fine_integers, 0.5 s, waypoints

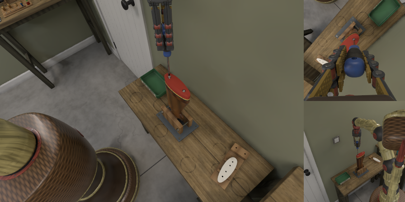R 563 -282 502, 1 0 -100, 86 52 1, 30. Base. Camera 267 -522 813, 32 40 -86, 62 -78 -13
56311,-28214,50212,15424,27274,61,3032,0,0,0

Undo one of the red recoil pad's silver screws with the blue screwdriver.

56329,-28230,50257,27729,14549,131,0,19,-64,-1
